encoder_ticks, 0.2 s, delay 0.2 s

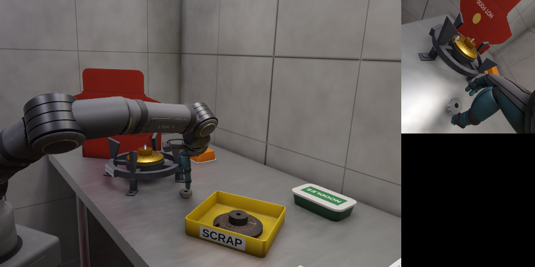R joints 95 55 72 80 -18 65 -69, 424 -300 50, 0 0 -100, 81 58 0, 53, tips 12 6 105, 18 72 106, 3 72 106. Torso joints 423. Base. Camera -329 -651 386, 90 37 -24, 39 -92 3
3130,2679,2870,2959,1844,2786,1259,53,12,6,105,18,72,106,3,72,106,423,0,0,2048

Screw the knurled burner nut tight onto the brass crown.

3128,2711,2842,2988,1832,2734,1245,41,13,11,105,18,66,106,3,63,106,423,0,0,2048
